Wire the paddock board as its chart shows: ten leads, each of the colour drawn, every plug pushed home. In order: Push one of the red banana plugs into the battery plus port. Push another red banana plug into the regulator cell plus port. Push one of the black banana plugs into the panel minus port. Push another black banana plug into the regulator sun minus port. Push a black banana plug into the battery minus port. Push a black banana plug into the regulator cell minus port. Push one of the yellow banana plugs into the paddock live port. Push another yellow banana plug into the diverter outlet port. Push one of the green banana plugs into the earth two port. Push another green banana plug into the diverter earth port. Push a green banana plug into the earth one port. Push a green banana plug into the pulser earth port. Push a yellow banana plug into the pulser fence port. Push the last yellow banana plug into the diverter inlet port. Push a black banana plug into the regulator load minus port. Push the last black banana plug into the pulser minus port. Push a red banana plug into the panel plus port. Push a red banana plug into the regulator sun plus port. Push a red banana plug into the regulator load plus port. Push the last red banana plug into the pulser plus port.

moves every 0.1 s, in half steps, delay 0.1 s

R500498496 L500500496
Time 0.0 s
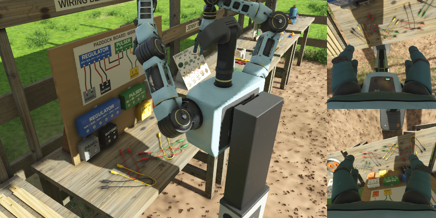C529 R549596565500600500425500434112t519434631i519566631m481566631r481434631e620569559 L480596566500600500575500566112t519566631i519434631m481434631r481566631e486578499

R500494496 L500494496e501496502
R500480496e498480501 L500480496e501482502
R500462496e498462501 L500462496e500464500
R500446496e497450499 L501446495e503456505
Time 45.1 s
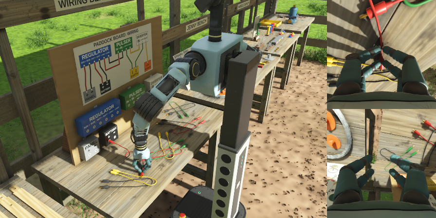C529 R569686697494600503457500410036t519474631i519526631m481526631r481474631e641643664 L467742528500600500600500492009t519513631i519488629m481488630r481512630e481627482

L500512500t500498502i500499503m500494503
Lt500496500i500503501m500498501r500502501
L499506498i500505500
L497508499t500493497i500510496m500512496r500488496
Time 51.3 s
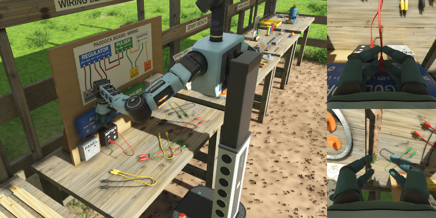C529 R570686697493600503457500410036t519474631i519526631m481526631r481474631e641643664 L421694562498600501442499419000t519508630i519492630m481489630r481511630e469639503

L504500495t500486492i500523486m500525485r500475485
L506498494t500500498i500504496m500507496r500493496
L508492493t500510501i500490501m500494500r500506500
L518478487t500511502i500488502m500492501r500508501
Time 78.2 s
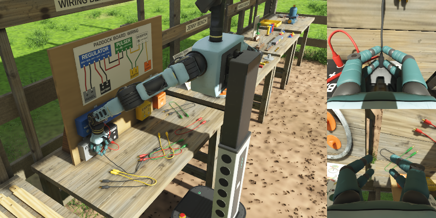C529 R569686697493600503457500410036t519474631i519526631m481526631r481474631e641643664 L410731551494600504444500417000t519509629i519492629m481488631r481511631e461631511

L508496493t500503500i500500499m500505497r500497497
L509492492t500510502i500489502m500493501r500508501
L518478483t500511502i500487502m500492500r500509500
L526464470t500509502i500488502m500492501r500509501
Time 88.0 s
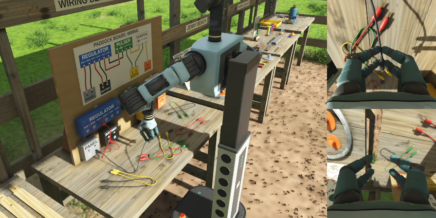C529 R569686697494600503457500410036t519474631i519526631m481526631r481474631e641643664 L475718567499600501412499548000t518507629i519491629m481489630r481513630e467626497

L430406453499414498500
L421422449502412499500
L413438447500412500500
L406450444500412500500
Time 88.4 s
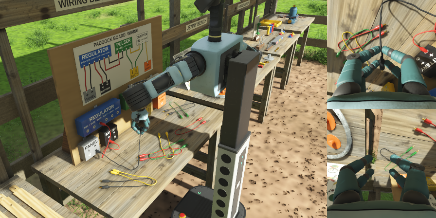C529 R569686698494600503457500410036t519474631i519526631m481526631r481474631e641643664 L462702559499600501400499499000t518507629i519491629m481489630r481513630e473616487

L400458446500412500500
L395466446500414500500
L391474446500418500500
L387480451501424502500
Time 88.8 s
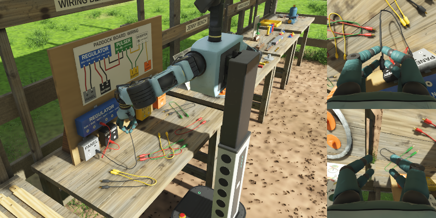C529 R569686697494600503457500410036t519474631i519526631m481526631r481474631e641643664 L443695548499600501417500444000t518507629i519492629m481489630r481513630e476613484

L390490475499436503500
L397498503499450503500
L417504524499468503500
L438504532e460516547
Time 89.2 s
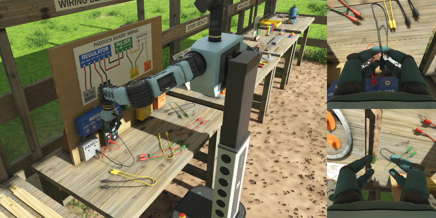C529 R569686697494600503457500410036t519474631i519526631m481526631r481474631e641643664 L424694546499600501440500420000t518507629i519492629m481490630r481513630e471615489

L463502524
hold
hold
hold
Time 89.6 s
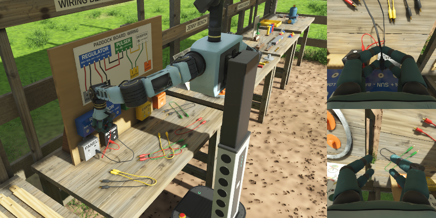C529 R569686698494600503457500410036t519474631i519526631m481526631r481474631e641644664 L419694549498600501442499419000t518507629i519492629m481490630r481513630e468616493

hold
L503500501500500500500
hold
hold
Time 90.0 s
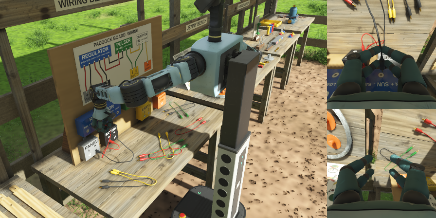C529 R569686697494600503457500410036t519474631i519526631m481526631r481474631e641644664 L419694549498600501442499419000t518507629i519492629m481490630r481513630e468616493

hold
L502498499500504500500
L500498500503510501500
L498498504503510501500
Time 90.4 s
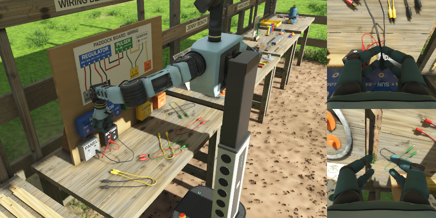C529 R569686697494600503457500410036t519474631i519526631m481526631r481474631e641644664 L419694549498600501440499420000t518507629i519492629m481490630r481513630e468616493

L494498506
L492498507
L492498507500502500500
L492498507
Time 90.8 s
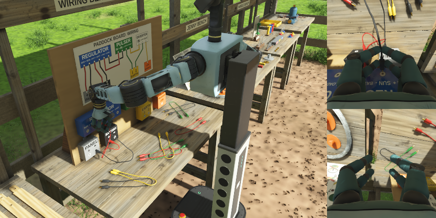C529 R569686697494600503457500410036t519474631i519526631m481526631r481474631e641644664 L418694551498600502438500422000t518507629i519492629m481490630r481513630e467617494

L492498507
L493498504
L497498502
hold
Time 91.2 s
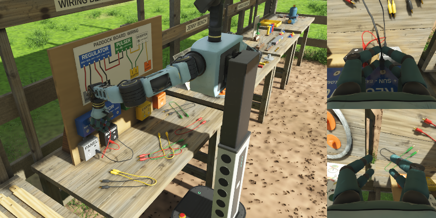C529 R569686697494600503457500410036t519474631i519526631m481526631r481474631e641644664 L417694552498600502437500422000t518507629i519492629m481490630r481513630e466617495

hold
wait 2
L500500500t500482490i500528482m500531480r500468481
L496500505t500481489i500529481m500532479r500467479
L492500507r500466479
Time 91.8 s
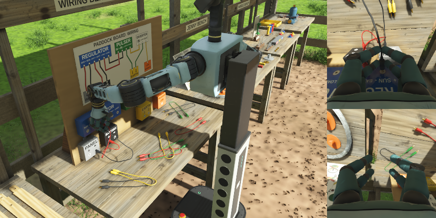C529 R569686697494600503457500410036t519474631i519526631m481526631r481474631e641644664 L416694552498600502437500422000t518506629i519492629m481490630r481513630e466617496

L491500508m500532478
L489500509
L487500510
L486500511
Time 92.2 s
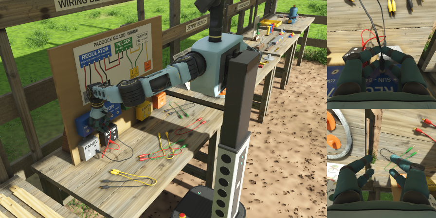C529 R569686697494600503457500410036t519474631i519526631m481526631r481474631e641644664 L415694553498600502437500422000t518506629i519492629m481490630r481513630e465618498

L486500511
hold
L487498510
hold
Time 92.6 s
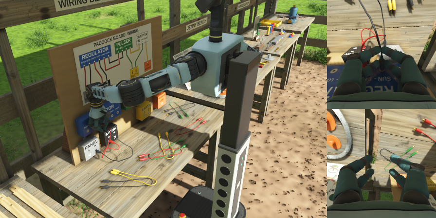C529 R569686697493600503457500410036t519474631i519526631m481526631r481474631e641644664 L414694553498600501437500422000t518506629i519492629m481490630r481513630e464618499

hold
L498498501
L506498494t501486492i500524486m500527484r500472484
L506500494500496500500t500497498i500509495m500512494r500486494
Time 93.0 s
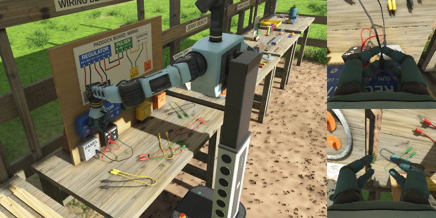C529 R569686697494600503457500410036t519474631i519526631m481526631r481474631e641644664 L415694553498600502437500422000t518506629i519492629m481490630r481513630e465618498

L505502497498494501500t500507502i500496501m500498500r500499500
L503500498498492501500t500509502i500492502m500495501r500502501
L503500498500492500500t500500501i500503499m500506498r500494498
L502502499t500484493i500523488m500526487r500475487
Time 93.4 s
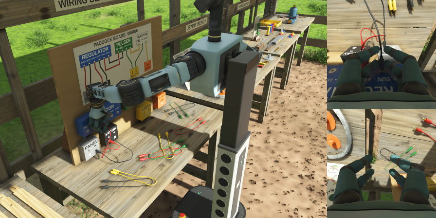C529 R569686697494600503457500410036t519474631i519526631m481526631r481474631e641644664 L415695553498600501441500419004t518511630i519490629m481487630r481513630e465618497

L502502499t500473484i500538474m500539473r500462473
Lt500473482i500537470m500542467r500459468
hold
Lt500475483
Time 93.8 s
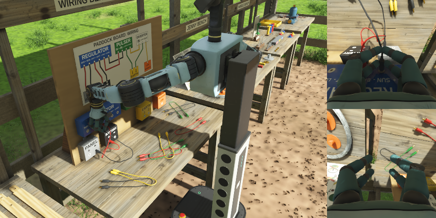C529 R569686697494600503457500410036t519474631i519526631m481526631r481474631e641644664 L415695553498600501441500419000t518507629i519494628m481489630r481512630e465618497

hold
hold
Li500535471
L500500500
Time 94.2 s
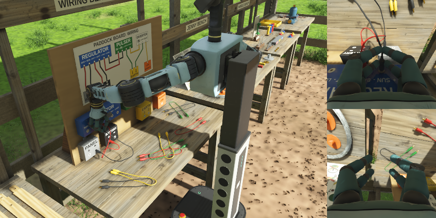C529 R569686697494600503457500410036t519474631i519526631m481526631r481474631e641644664 L415695553498600501441500419000t518507628i519494628m481489630r481512630e465618497

L495500503
L491500505
L491500508
L487500510
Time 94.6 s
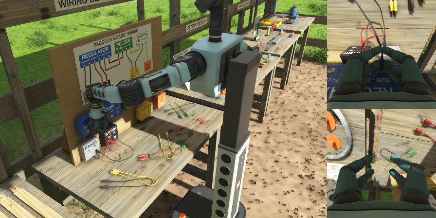C529 R569686697493600503457500410036t519474631i519526631m481526631r481474631e641644664 L415695553498600501441500419000t518507628i519494628m481489630r481512630e464619498

L486500511
hold
hold
hold
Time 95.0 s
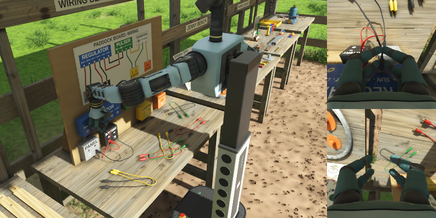C529 R570686697493600503457500410036t519474631i519526631m481526631r481474631e641644664 L414695553499600501441500419000t518507628i519494628m481489630r481512630e464619499

hold
hold
L493500504
L497500502500500500500
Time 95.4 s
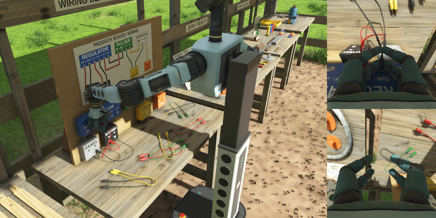C529 R569686697493600503457500410036t519474631i519526631m481526631r481474631e641644664 L414695554498600501441500419000t518507628i519494628m481489630r481512630e464619499

L495500503
L490500506
L487500510
L486500511
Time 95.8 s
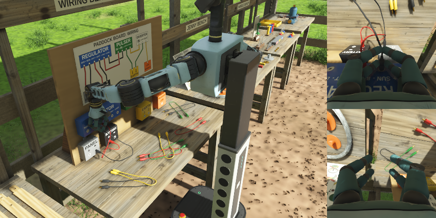C529 R569686697493600503457500410036t519474631i519526631m481526631r481474631e641644664 L414695554499600500441500419000t518507628i519494628m481489630r481512630e464619500

L484500512
hold
hold
hold
R475514494499494498500 L497500502t501477485i500533474m500538470r500462471
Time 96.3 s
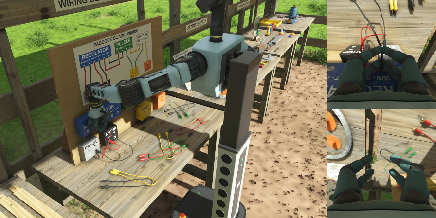C529 R570686697493600503457500410036t519474631i519526631m481526631r481474631e641644664 L414695554499600500441500419000t518507628i519494628m481489630r481512630e463619501

R454528486499484498500 L506500494500500500500t501489493i500519488m500524485r500475486
R425546472499470498500 L509498492t500505501i500497500m500502498r500497498
R410558463499456498500 L509494492t500512503i500487503m500491501r500507501
R401566455499442498500e426484586 L520480486t500513503i500485503m500491501r500508501
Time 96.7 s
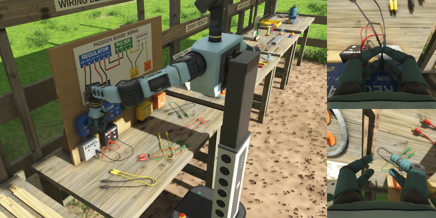C529 R559693693495600502470500404036t519474631i519526631m481526631r481474631e636641672 L414695554499600500441500419005t518512629i519491629m481487630r481514630e464618498

R399570451500432496500e406524565 L534466475i500487503m500491501r500507501
R393572450500426496500e389566533 L558458461501504502500t500503500i500495501m500496501r500503501
R384572450501422497500e377588508 L582460446501508502500t500505500i500493500m500494500r500506500
R376574448501420497500e370588494 L607472438504514502500t500505500i500494500m500494500r500506500
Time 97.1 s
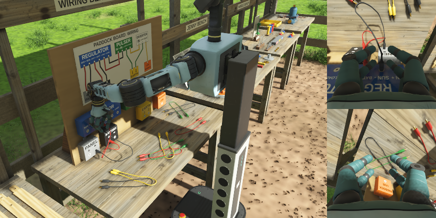C529 R543704686498600500505500400036t519474631i519526631m481526631r481474631e618649680 L420689549498600500440499420025t519521631i519480631m481479631r481520631e470614490

R375574447502424499500e370578485 L624484438505518504500
R386576449502432499500 L625494444505520504500
R402576456502446499500 L617498451504518502500m500499500
R436572471503462501500 L596500461503514501500
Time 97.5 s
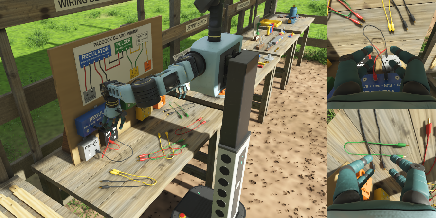C529 R523717677500600499547499412036t519474631i519526631m481526631r481474631e597660677 L440687539495600503433499426035t519526631i519474631m481474631r481526631e486607476

R465564484503478501500 L574500472502510499500
R488544496 L546500484
hold
R502506499
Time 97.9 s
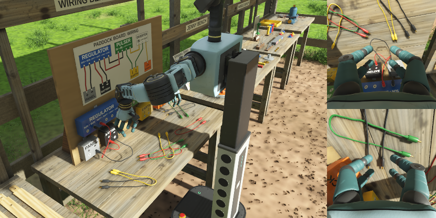C529 R516727675501600501558500418036t519474631i519526631m481526631r481474631e592663675 L452687535495600504429499430035t519526631i519474631m481474631r481526631e494603473

hold
hold
R498510492t500506500i500494500m500494500r500506500
R495524487499502503500t500502500i500498500m500498500r500503500
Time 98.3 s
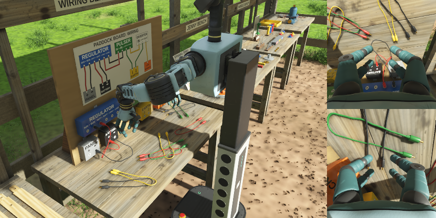C529 R516728674501600501558500418036t519474631i519526631m481526631r481474631e592663675 L452687535495600504429500430035t519526631i519474631m481474631r481526631e494603473

R492538484499504503500t500508498i500488497m500488497r500512497
R496548486499506503500t500505500i500496500m500495500r500505500
R497550490498506501500i500496501
R500546496t500502501i500498501m500498501r500502501
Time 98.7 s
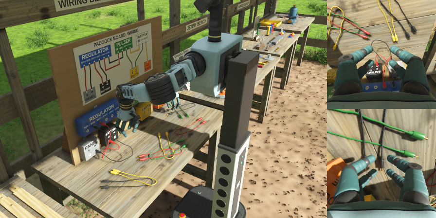C529 R515734672500600500556500417020t519481630i519518630m481518630r481482630e590665672 L452687535495600504429500430035t519526631i519474631m481474631r481526631e494603473

R502538499t500502500i500497500m500497500r500503500
R502530499t500510497i500486495m500485495r500515495
R502522499t500503499i500495499m500496499r500505499
R503514501t500509497i500486495m500487495r500513495
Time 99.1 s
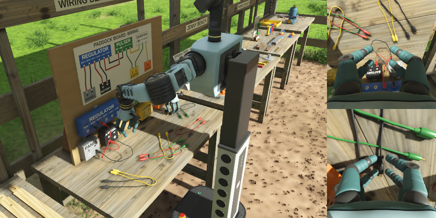C529 R515741672500600499555500416007t519488629i519511629m481511629r481490629e589666670 L452687535495600504429500430035t519526631i519474631m481474631r481526631e494603473

R503510501t500496502i500506503m500506503r500493503
Rt500500502i500501503r500494503
R503510501t500500502i500503503
R502508499t500500499i500499500m500499500r500501500
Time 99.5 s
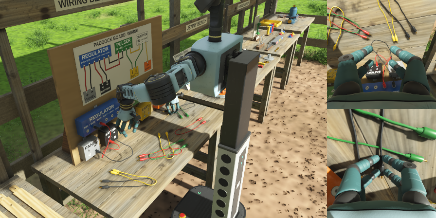C529 R515742672499600500555500416006t519488631i519511631m481514631r481486631e588666670 L452687534495600504429500430035t519526631i519474631m481474631r481526631e493603473

Rt500507497i500489495m500487495r500513495
R503508498t500513494i500479489m500476489r500524489
R503508501t500516492i500475485m500472485r500528485
Ri500476486
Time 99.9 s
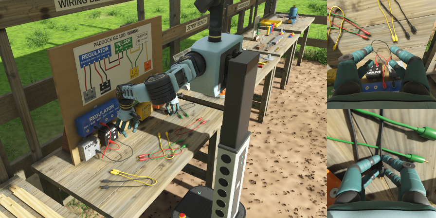C529 R515743672499600500555500416000t519491629i519507629m481511630r481488630e588666670 L452687534495600504429500430035t519526631i519474631m481474631r481526631e493603473

hold
hold
R503480501500500500500
R502450503
R510410508
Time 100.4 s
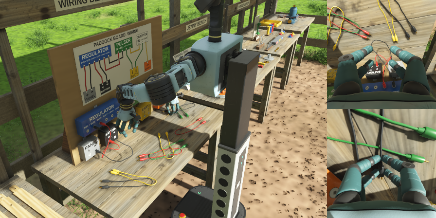C529 R515741671499600500555500416000t519491629i519507629m481511630r481488630e589666671 L452687534495600504429500430035t519526631i519474631m481474631r481526631e493603473

R522384513
R541370522e550464537
R557364529498500501500e561456540
R567362534498508501500e566450540
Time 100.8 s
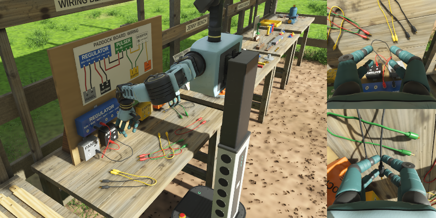C529 R518722674498600500555501416000t519491629i519507629m481511630r481488630e597660677 L452687534495600504429500430035t519526631i519474631m481474631r481526631e494603473

R569360533499516498500
R561354529499524498500
R550350521499528498500e531440540
R538346512499534498500e516422551
